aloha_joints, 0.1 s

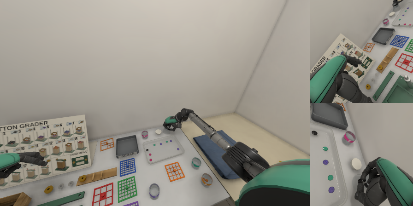R joints 38 39 -23 62 66 -59 -49, 596 -370 66, 8 -9 -99, 78 62 0, 3, tips 18 34 106, 18 59 108, 6 44 67, -10 41 60, -21 40 54. L joints 114 92 -113 131 81 -52 12, 403 269 251, 1 0 -100, -87 49 -1, 96, tips 15 12 123, 24 -105 124, 6 -106 125, -10 -40 66, -22 -39 60. Torso joints 333. Base. Camera 105 -36 617, 80 -35 -48, -39 -92 2
[1.991, 1.609, -1.978, 2.279, 1.406, -0.916, 0.210, 1.00, 0.015, 0.012, 0.123, 0.024, -0.105, 0.124, 0.006, -0.106, 0.125, -0.010, -0.040, 0.066, -0.022, -0.039, 0.060, 0.668, 0.683, -0.396, 1.078, 1.154, -1.026, -0.856, 0.03, 0.018, 0.034, 0.106, 0.018, 0.059, 0.108, 0.006, 0.044, 0.067, -0.010, 0.041, 0.060, -0.021, 0.040, 0.054, 0.333, 0.000, 0.000, 0.000]

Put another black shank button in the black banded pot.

[1.991, 1.609, -1.978, 2.279, 1.407, -0.916, 0.209, 1.00, 0.015, 0.012, 0.123, 0.023, -0.106, 0.124, 0.006, -0.106, 0.125, -0.010, -0.040, 0.066, -0.021, -0.039, 0.060, 0.788, 0.601, -0.438, 0.925, 0.978, -0.935, -0.649, 0.00, 0.018, 0.036, 0.105, 0.018, 0.056, 0.106, 0.006, 0.044, 0.067, -0.010, 0.042, 0.059, -0.021, 0.040, 0.054, 0.333, 0.000, 0.000, 0.000]
